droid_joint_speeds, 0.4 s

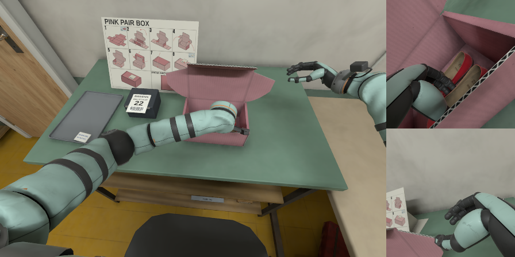R joints 32 52 -8 91 105 -53 55, 584 -258 1077, 15 90 -40, 99 -16 0, 30, tips 13 18 104, 18 60 105, 3 61 105. L joints 57 11 -59 84 53 -105 103, 490 -54 874, -7 0 -100, -100 2 7, 35, tips 12 -15 104, 18 -61 105, 3 -64 105. Torso joints 289. Base. Head 6 50. Camera 109 6 1408, 58 6 -81, 10 -100 -1

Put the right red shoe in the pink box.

[0.00, 0.00, 0.00, 0.00, 0.00, 0.00, 0.00, 0.63, 0.000, 0.000, 0.000, 0.000, 0.000, 0.000, 0.000, 0.000, 0.000, 0.00, 0.00, 0.00, 0.00, 0.00, 0.00, 0.00, 0.57, -0.003, 0.042, 0.008, 0.001, -0.028, 0.005, 0.000, -0.013, 0.002, 0.000, 0.000, 0.000, 0.000, 0.00, 0.00]
